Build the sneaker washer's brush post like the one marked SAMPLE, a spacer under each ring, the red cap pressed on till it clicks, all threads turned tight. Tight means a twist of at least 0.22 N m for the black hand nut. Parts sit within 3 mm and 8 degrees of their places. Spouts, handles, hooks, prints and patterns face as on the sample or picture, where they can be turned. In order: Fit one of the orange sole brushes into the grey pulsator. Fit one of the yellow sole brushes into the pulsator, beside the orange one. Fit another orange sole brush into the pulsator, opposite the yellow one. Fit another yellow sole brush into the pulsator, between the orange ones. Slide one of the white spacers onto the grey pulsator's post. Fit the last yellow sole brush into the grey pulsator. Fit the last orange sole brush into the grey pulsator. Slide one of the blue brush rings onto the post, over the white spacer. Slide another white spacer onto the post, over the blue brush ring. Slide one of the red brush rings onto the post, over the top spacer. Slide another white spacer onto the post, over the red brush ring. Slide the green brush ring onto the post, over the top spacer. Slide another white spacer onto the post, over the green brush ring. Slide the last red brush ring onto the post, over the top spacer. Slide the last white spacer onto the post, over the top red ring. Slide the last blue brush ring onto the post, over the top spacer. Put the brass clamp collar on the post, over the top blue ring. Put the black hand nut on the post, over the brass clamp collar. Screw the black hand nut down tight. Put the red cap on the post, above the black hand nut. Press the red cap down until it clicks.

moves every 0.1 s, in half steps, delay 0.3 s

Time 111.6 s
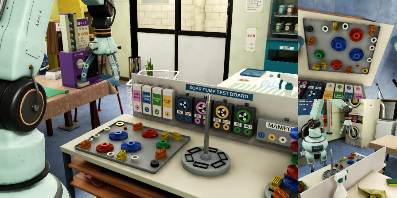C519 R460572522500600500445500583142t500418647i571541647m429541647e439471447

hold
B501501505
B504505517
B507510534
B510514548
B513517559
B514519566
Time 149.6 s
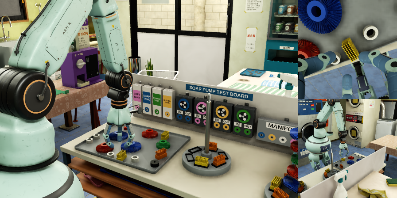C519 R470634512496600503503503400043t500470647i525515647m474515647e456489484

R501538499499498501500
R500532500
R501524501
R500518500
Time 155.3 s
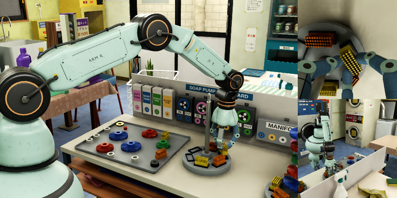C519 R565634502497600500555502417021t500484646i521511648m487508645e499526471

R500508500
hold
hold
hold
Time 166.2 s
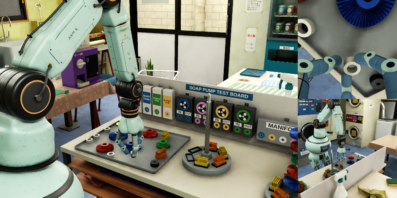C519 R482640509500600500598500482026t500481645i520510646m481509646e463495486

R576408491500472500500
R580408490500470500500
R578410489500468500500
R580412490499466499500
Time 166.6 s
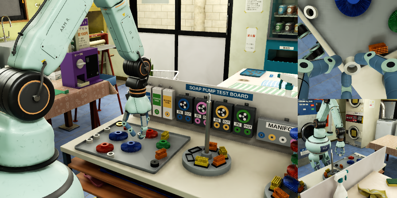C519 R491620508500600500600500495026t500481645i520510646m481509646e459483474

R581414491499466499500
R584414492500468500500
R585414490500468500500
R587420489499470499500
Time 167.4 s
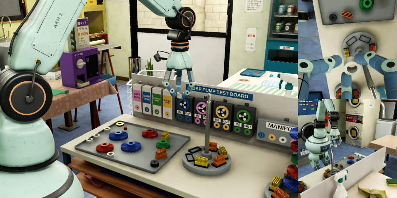C519 R525583503500600500592500540026t500481645i520510646m481509646e462478460

R547488495
R524498497499498499500
hold
hold
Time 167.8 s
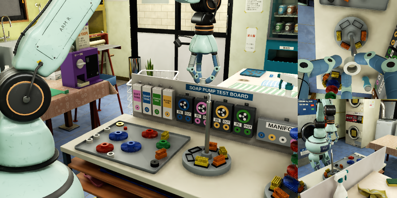C519 R545569500499600500584500555026t500481645i520510646m481509646e471483460

hold
hold
hold
hold
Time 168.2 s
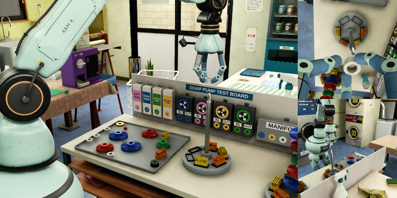C519 R548569499500600500583500556026t500481645i520510646m481509646e473485461

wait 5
R500508503500516500500
R501518504500536500500
R501526507500554500500
R501528507499566499500
R502526509499574499500
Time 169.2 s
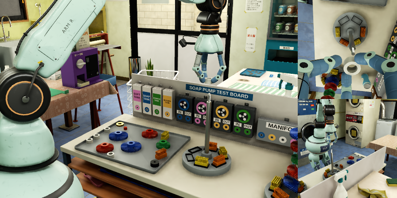C519 R548570500500600500586500552026t500481645i520510646m481509646e473485461

R502524509500576497500
R502526509500572497500
R501528507500566500500
R501526504500546500500
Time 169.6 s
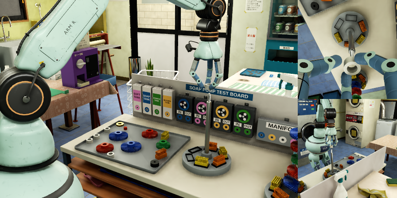C519 R549575501500600499600500506026t500481645i520510646m481509646e475487463

R501522501501526499500
R500512500501510499500
hold
hold
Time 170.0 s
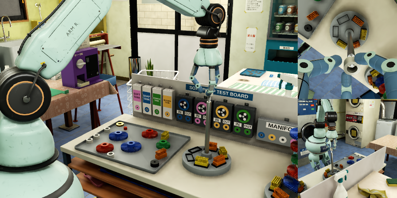C519 R549581503501600499592499460026t500481645i520510646m481509646e476489464

hold
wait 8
R500510500499502499500
R500520500
R500520500499500499500
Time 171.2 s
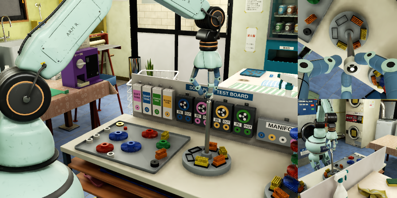C519 R549583503501600500590499456026t500481645i520510646m481509646e476489464

R500516500
R500518500499500499500
R500524500497500494500
R499532501494500487500
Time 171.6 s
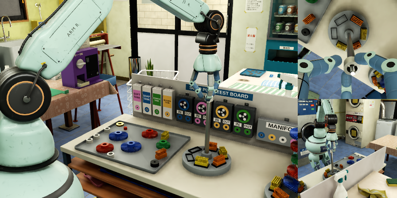C519 R549586503502600499590498456026t500481645i520510646m481509646e477490465

R497534500490500477500
R496536501486500470500
R496534501485500468500
R496536501485500468500
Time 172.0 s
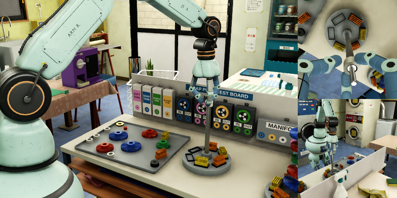C519 R549590503505600497589494456026t500481645i520510646m481509646e477491466

R497536503485500468500
R499540501486500472500
R499548501490500477500
R500564500494500487500
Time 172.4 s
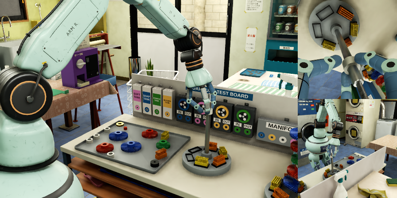C519 R549599503529594485585467458026t500481645i520510646m481509646e472490470

R500580500497500494500
R500588500
R500588500
R500582500
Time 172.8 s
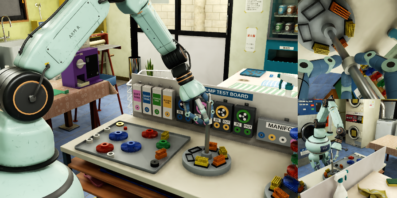C519 R549610503544587478578451461026t500481645i520510646m481509646e473495477

R500572500
R500554500
R500532500
R500516500t500497501i498501500m501502500
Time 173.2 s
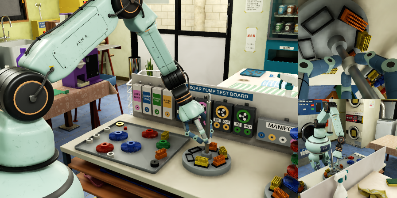C519 R549630503545587477577450461026t500481645i520510646m481509646e479506483

Rt500491502i503504501m496505501
Rt500488502i506505501m493506501
Ri507505501m493506501
Ri505503500m495503500
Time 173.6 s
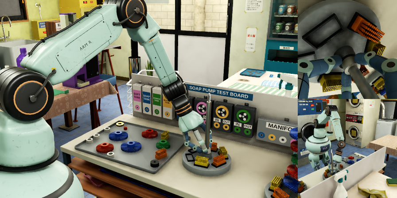C519 R549638503545587478577450461027t500481645i520510646m481509646e481512485

hold
hold
hold
R499500501
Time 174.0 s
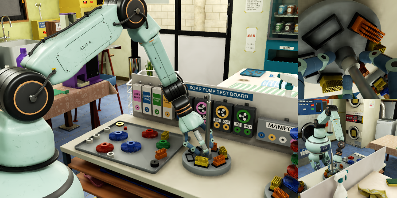C519 R549638503545587478577450461046t500469647i527515647m474515647e481512485

hold
R499500501
R499500501
hold
hold
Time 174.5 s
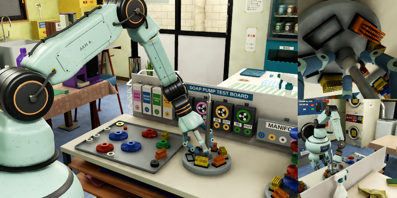C519 R549638503545587478577450461047t500469647i528516646m473516647e481512485

R497482500
R493466504t500501500
R482468513t500505499i495497499m505497499
R472478525500500503500t500501500i498499500m502499500
R466486536503500506500t500505498i494497498m506497498
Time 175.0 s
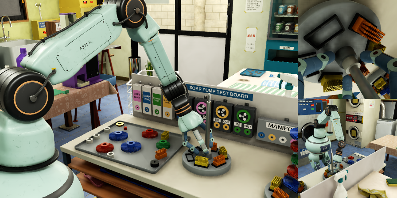C519 R548637503545587478577450461047t500469647i528516646m473516647e481511485

R462490548505502509500t500499500i500500501m499500500
R457492563508502515500i501501501
R451492577510502520500
R447490588513502526500m499501501
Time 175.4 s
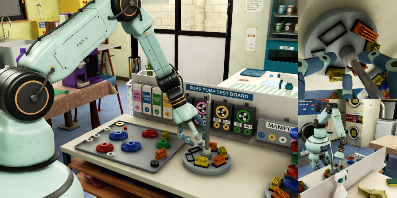C519 R543631509543588479578452461040t500472646i525514646m476514646e476507486

R447492594514502528500
R448492595515502529500
R450494594514502528500
R454502590513502526500
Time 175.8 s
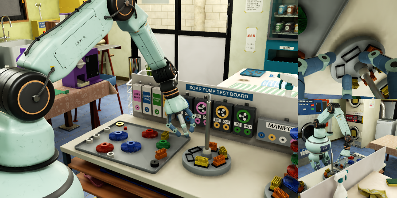C519 R532629525530594485583466457042t500471646i525515647m475514646e472507490

R461514576510500520500
R476526548506500513500
R490530519
R498520504503500503500
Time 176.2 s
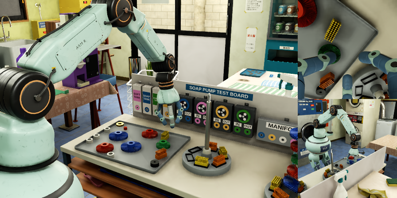C519 R520628546511599494587488453043t500471646i525515647m474515647e471513495

R500506500
hold
hold
R501518499500502500500
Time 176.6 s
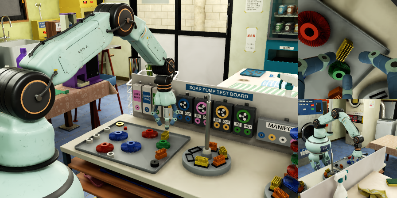C519 R517634553504600497588495453043t500471646i525515647m474515647e472519498

R501534499
R501538499499502499500
R500532500
R500526500
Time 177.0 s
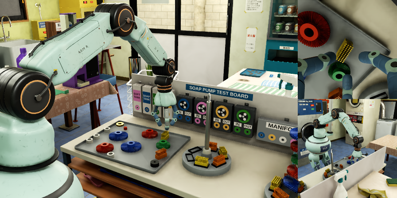C519 R517635553504600498588495452043t500471646i525515647m474515647e472520498

R500518500
R500510500
hold
hold
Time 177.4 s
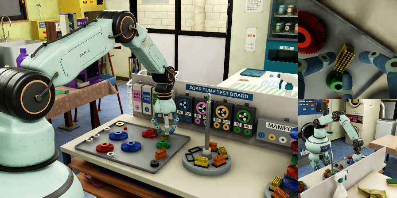C519 R517642552505600497587494452043t500471646i525515647m474515647e473525500

Rt500505500i495497500m505497500
Rt500511500i489494500m511494500
Rt500511500i490494500
Rt500503499i495497498m505497498
R500498500t500503498i495496497m505496497
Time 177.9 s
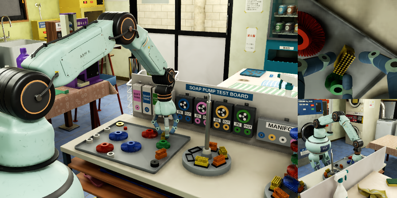C519 R517644552505600497587494452041t500472646i525514647m475514647e473526500

R500488500
R500472500t500508498i495496498m505496498
R500454500500502500500m504496499
R503442494500504500500
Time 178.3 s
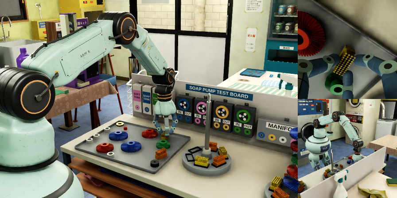C519 R517644552505600497587494452025t500478646i516511646m484511646e473526500

R517442474500512500500t500506498i496495498m504496498
R535444449501520501500
R549466426501528501500
R560488414501534501500
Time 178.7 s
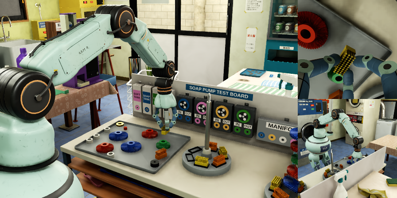C519 R517634552505600497587494450022t500479647i515511646m485510646e472520498

R563498408501536501500
R563502408500534503500
R558504415499528501500
R552506423500524500500
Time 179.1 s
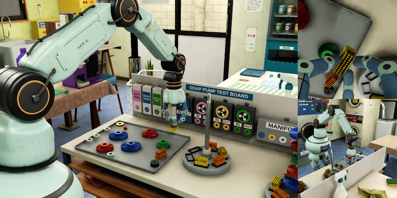C519 R527627537504600498575496434022t500479647i514510646m486510646e476511489

R538504444500516500500
R525502464
R512502484499502499500
hold
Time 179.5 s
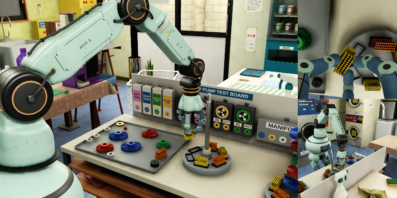C519 R540627518502600498558497419022t500479647i514510646m486510646e484509480

hold
hold
R500520503501500501500
R501538504501500504500
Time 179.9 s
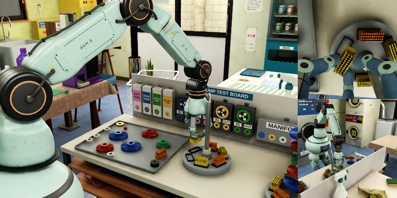C519 R543628513502600497555497417022t500479647i514510646m486510646e486509478

R501536504503500503500
R500526503
R499518499
R499514499
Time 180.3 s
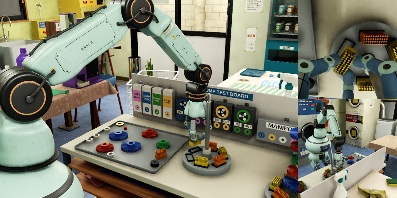C519 R543632514501600498555498417022t500479647i514510646m486510646e487513478

R500510500
R500508500
Rm502495498
hold
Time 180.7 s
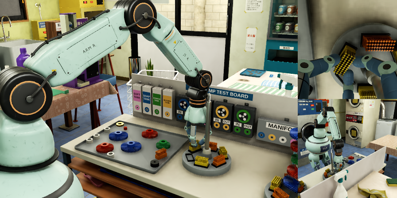C519 R543637514500600499555499417022t500479647i514510646m486510646e488515479

hold
Rt500503499i498498499m501498500
R500498500t500501500i501500500m500500501
R500488500t500498500i502501500m498501500
R500480500t500496500i504502500m496502500
R499478501t500496499i504502500
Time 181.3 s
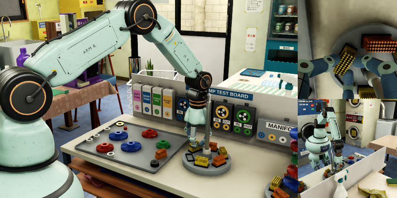C519 R543637514500600499555499417021t500478647i514510646m486510645e489516479

R496480504t500506499i500498501m500498501
R492490510501500501500t500509497i495495498m505495498
R491498514t500505500i498497501m502497501
R492504512t500503499i496497498m505497498
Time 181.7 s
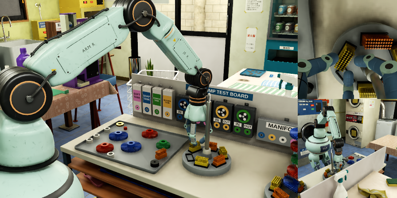C519 R543634514500600499555499417029t500474647i517512646m483512646e488514479

R497506508t500510496i487492493m513492493
R500512503t500502499i497498498m503498498
R501516499t500507497i492495496m508495496
R500518497t500495503i508505505m492505505
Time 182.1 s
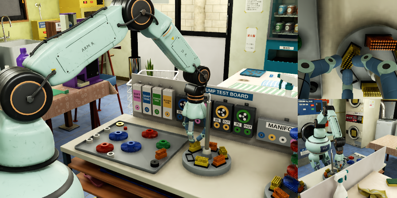C519 R541633516500600500555500417018t500481646i514508646m486508646e487513479

R500516497
R499514499i509506505m490506505
R499516499i510505505m489506505
Ri511506505m488506505
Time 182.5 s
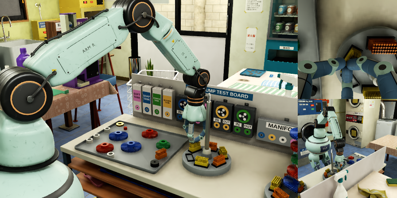C519 R541636517500600500555500417003t500488644i507504642m493504642e487515480

Ri512506506m487507506
R499508499i513507506m486507506
R499498499t500498501i516508507m484509507
R500488500t500498500i516508506m485508506
R501482499m488506504
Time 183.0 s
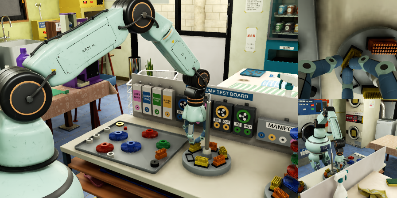C519 R541636517500600500555500417011t500483646i510506643m490506643e487515480

R501486499i503502501m499500500
Ri494497498m507496498
Ri492496497m509496497
hold
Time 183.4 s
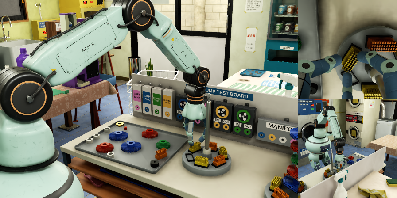C519 R541634517500600500555500417033t500481647i524513649m476514650e487513479

R497498500i496498498
R486488496m501499499
R473480494t500494500i504503499m495502499
R449482492500498500500t500490500i508505500m492504500
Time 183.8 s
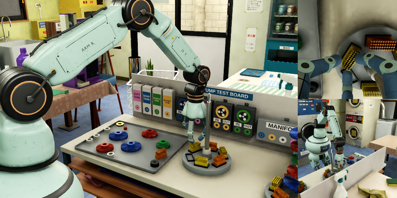C519 R541632516500600500555500417026t500481646i519511647m482511647e487513479

R428486489499496499500
R411490488497492497500
R404496489494490497500
R414506491494492497500
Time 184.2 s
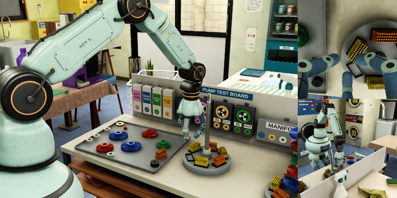C519 R535629515500600500556500417033t500475646i521512646m479512646e483507479

R430518493496494498500
R459526496
R486528499499498501500
R497518500
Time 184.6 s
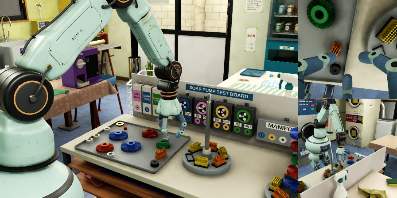C519 R516629513503600497561496421042t500471646i525515647m475514647e473497480

R500506500
hold
hold
R501518499499500499500
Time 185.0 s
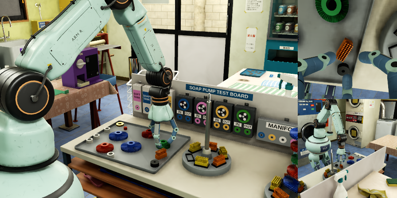C519 R510634513503600496562495422043t500471646i525515647m475514647e472499482

R500534500497500497500
R501538501
R501532501
R499526499
